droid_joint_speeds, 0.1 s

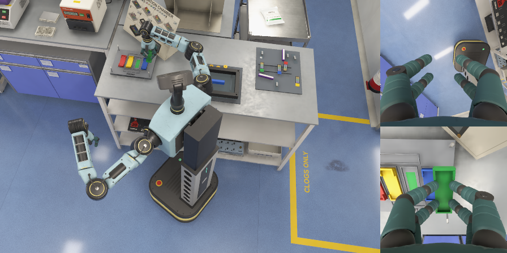R joints 75 46 -61 73 -106 104 -10, 561 -326 102, -1 0 -100, -84 -54 1, 16, tips 19 -15 131, 19 17 131, -19 16 132, -19 -16 131. L joints 117 94 -100 127 -81 105 -56, 339 369 161, 0 0 -100, 0 -100 0, 38, tips 19 27 131, 19 -27 131, -19 -27 131, -19 27 131. Torso joints 663. Base. Camera -473 611 1660, 28 -39 -88, -78 -63 3

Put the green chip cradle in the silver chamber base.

[0.14, -0.68, -0.14, -0.85, -0.18, -0.21, -0.14, 0.99, 0.000, 0.000, 0.000, 0.000, 0.000, 0.000, 0.000, 0.000, 0.000, 0.000, 0.000, 0.000, 0.00, 0.00, 0.00, 0.01, 0.00, 0.00, 0.01, 0.67, 0.000, 0.000, 0.000, 0.000, 0.000, 0.000, 0.000, 0.000, 0.000, 0.000, 0.000, 0.000, 0.000, 0.000, 0.000, 0.00]
